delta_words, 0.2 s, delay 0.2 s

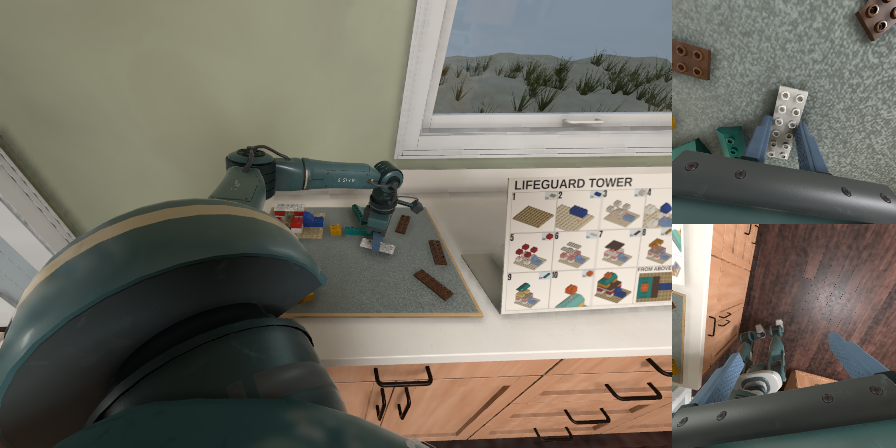R 445 34 -123, 0 100 0, 54 0 -84, 110. L 119 470 528, 0 100 0, -36 0 -93, 31. Base. Head 57 37. Camera 499, 0 60 80, 100 0 0

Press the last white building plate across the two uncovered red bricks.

R right 0 L left 83 up 46 away 25 ccw 6 close 30
